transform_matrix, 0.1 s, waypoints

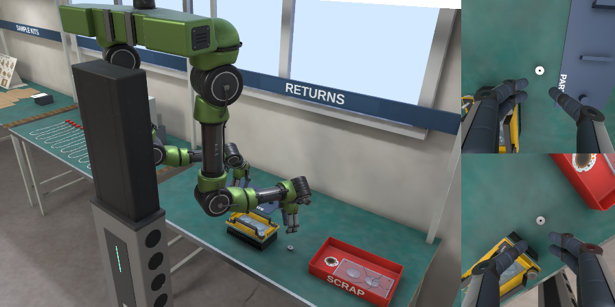R 416 -294 901, 0 0 -100, -58 -81 0, 32, tips 0 -25 145, 12 24 147, -12 24 146. L 504 23 895, -1 0 -100, 100 -3 -1, 33, tips 0 26 145, 12 -24 147, -12 -24 147. Base. Camera -677 -916 1862, 68 58 -45, 65 -76 0
right matrix: 0.813 -0.582 0.002 0.416 -0.582 -0.813 0.000 -0.294 0.001 -0.001 -1.000 0.901; gripper: 0.032; thumb: 0.000 -0.025 0.145; index: 0.012 0.024 0.147; middle: -0.012 0.024 0.146
left matrix: 0.028 1.000 -0.007 0.504 1.000 -0.028 -0.001 0.023 -0.001 -0.007 -1.000 0.895; gripper: 0.033; thumb: 0.000 0.026 0.145; index: 0.012 -0.024 0.147; middle: -0.012 -0.024 0.147
base: 0.000 0.000 0.000

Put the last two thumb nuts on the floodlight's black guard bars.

right matrix: 0.865 -0.503 -0.003 0.426 -0.503 -0.865 -0.001 -0.309 -0.002 0.002 -1.000 0.835; gripper: 0.033; thumb: 0.000 -0.026 0.145; index: 0.012 0.025 0.146
left matrix: 0.016 1.000 -0.005 0.510 1.000 -0.016 0.004 0.031 0.004 -0.005 -1.000 0.834; index: 0.012 -0.025 0.146; middle: -0.012 -0.025 0.146
base: 0.000 0.000 0.001
